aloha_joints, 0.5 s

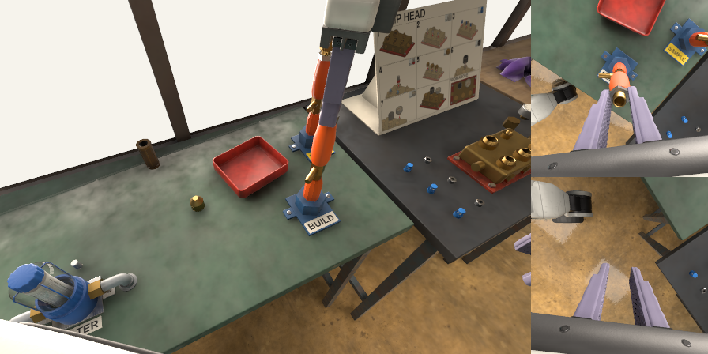R joints 146 61 -127 130 -63 86 157, 320 -257 219, 0 0 -100, 99 -14 0, 30. L joints 116 3 -100 66 117 -93 143, 492 -12 261, 0 0 -100, 99 -13 0, 25. Torso joints 298. Base. Head 12 50. Camera 145 16 503, 63 13 -77, 21 -98 0
[2.022, 0.059, -1.753, 1.148, 2.043, -1.625, 2.499, 0.20, 2.541, 1.072, -2.214, 2.270, -1.096, 1.503, 2.746, 0.24, 0.298, 0.000, 0.000, 0.000, 0.209, 0.874]

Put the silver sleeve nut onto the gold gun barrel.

[1.963, 0.071, -1.656, 1.156, 1.951, -1.676, 1.702, 0.13, 2.540, 1.071, -2.215, 2.271, -1.097, 1.501, 2.746, 0.24, 0.299, 0.000, 0.000, 0.000, 0.209, 0.874]
